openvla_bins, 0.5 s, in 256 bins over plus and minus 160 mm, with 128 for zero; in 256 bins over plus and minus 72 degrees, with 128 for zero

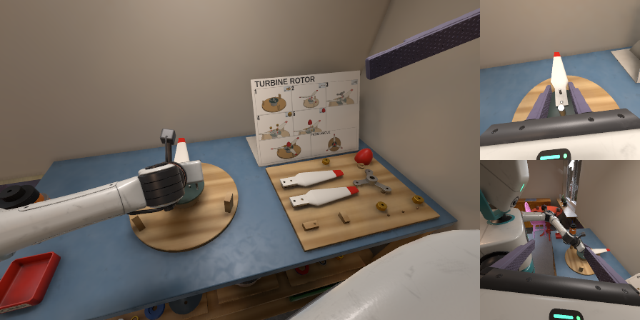R 162 -71 166, -92 33 22, -1 -58 82, 128. L -177 23 570, -19 -7 98, 97 -16 17, 43. Base. Head -28 42. Camera 491, 0 -74 -67

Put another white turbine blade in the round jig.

128 128 128 128 128 128 255 99 99 75 127 125 125 86 128 128 128 128 128
